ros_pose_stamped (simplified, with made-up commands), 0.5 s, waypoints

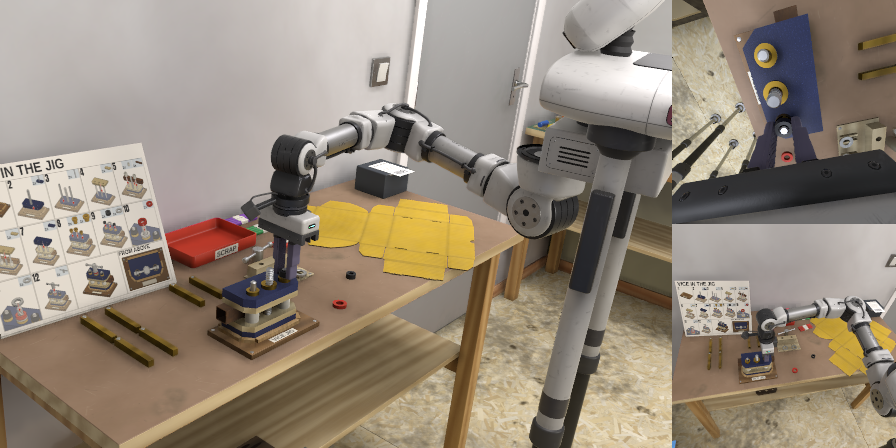R 622 291 938, 0 0 -100, 98 -18 0, 20. Base. Camera -56 1377 1547, 44 -82 -37, -86 -50 9
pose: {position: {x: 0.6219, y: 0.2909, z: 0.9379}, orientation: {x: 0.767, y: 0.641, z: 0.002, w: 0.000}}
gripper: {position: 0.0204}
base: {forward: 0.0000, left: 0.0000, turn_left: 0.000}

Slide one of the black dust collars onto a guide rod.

pose: {position: {x: 0.6220, y: 0.2909, z: 0.9349}, orientation: {x: 0.768, y: 0.641, z: 0.001, w: 0.001}}
gripper: {position: 0.0324}
